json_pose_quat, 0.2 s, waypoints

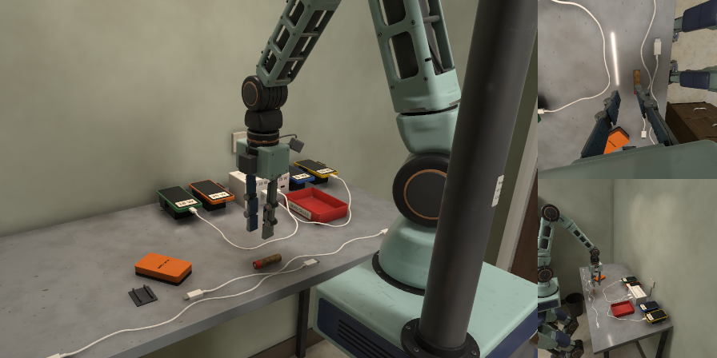R 380 39 888, 1 0 -100, -99 -11 -1, 34. Base. Camera -269 574 1316, 71 -61 -36, -64 -77 3
{"arm": {"position": [0.380, 0.039, 0.888], "rotation": [0.005, -0.746, 0.666, -0.004], "gripper": 0.034}, "base": [0.000, 0.000, 0.000]}

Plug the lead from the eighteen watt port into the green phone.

{"arm": {"position": [0.363, 0.037, 0.876], "rotation": [0.003, -0.700, 0.714, -0.003]}}
